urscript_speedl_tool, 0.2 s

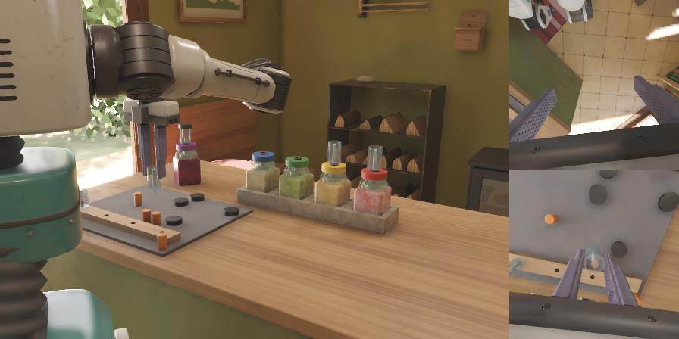R -236 316 1123, 0 100 1, 86 0 -51, 31. L -668 150 839, 0 100 0, -94 0 -34, 128. Base. Camera 439, 0 27 96, 100 0 0

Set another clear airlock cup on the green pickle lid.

speedl(in_tool([0.157, 0.157, -0.062, -0.01, -0.03, -0.05]), a=5) # right
rq_move(199) # right
speedl(in_tool([0.000, 0.000, 0.000, 0.00, 0.00, 0.00]), a=5) # left
rq_move(0) # left
set_base([0.000, 0.000, 0.00])
